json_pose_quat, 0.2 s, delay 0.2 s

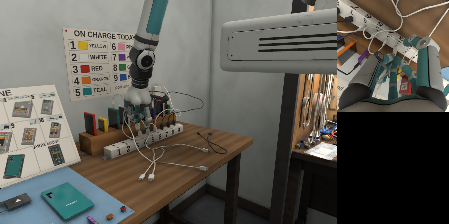R 626 14 125, 33 -14 -93, 41 91 1, 0, tips 0 -6 145, 49 -16 147, 6 5 144, -5 9 145, -9 -1 146. Base. Camera -31 560 354, 65 -72 -23, -74 -67 -1
{"arm": {"position": [0.626, 0.014, 0.125], "rotation": [0.179, 0.206, 0.961, -0.034], "gripper": 0.000, "thumb": [0.000, -0.006, 0.145], "index": [0.049, -0.016, 0.147], "middle": [0.006, 0.005, 0.144], "ring": [-0.005, 0.009, 0.145], "little": [-0.009, -0.001, 0.146]}, "base": [0.000, 0.000, 0.000]}

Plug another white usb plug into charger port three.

{"arm": {"position": [0.660, 0.021, 0.096], "rotation": [0.181, 0.229, 0.956, -0.031], "thumb": [0.000, 0.008, 0.135], "middle": [-0.003, -0.005, 0.135], "ring": [0.002, -0.003, 0.138], "little": [0.005, 0.001, 0.138]}}
